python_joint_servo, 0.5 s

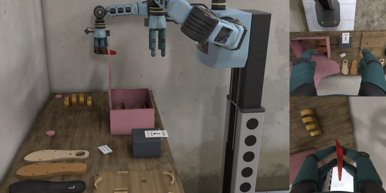R joints 105 51 -113 56 -76 86 -70, 567 -446 272, 1 0 -100, -29 -96 0, 0, tips 19 -9 127, 19 6 126, -19 7 127, -19 -7 127. L joints 109 52 -78 125 116 -105 -16, 339 158 403, 0 0 -100, 6 100 0, 112, tips 19 66 131, 19 -66 131, -19 -66 131, -19 66 131. Torso joints 775. Base. Camera 530 1477 677, -10 -94 -33, -99 11 0
right.servo_j([1.829, 0.885, -1.965, 0.970, -1.326, 1.500, -1.229])
right.gripper.move(0.000)
right.move_thumb(0.019, -0.009, 0.127)
right.move_index(0.019, 0.006, 0.126)
right.move_middle(-0.019, 0.007, 0.127)
right.move_ring(-0.019, -0.007, 0.127)
left.servo_j([1.904, 0.914, -1.363, 2.178, 2.016, -1.828, -0.287])
left.gripper.move(0.112)
left.move_thumb(0.019, 0.066, 0.131)
left.move_index(0.019, -0.066, 0.131)
left.move_middle(-0.019, -0.066, 0.131)
left.move_ring(-0.019, 0.066, 0.131)
torso.move(0.775)
base.move(0.000, 0.000, 0.000)

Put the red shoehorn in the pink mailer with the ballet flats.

right.servo_j([1.811, 0.860, -1.963, 0.923, -1.317, 1.500, -1.251])
right.move_thumb(0.019, -0.004, 0.125)
right.move_index(0.019, -0.001, 0.123)
right.move_middle(-0.019, -0.009, 0.118)
right.move_ring(-0.019, 0.007, 0.120)
left.servo_j([1.899, 0.899, -1.370, 2.158, 2.006, -1.828, -0.294])
base.move(-0.066, 0.066, -0.096)
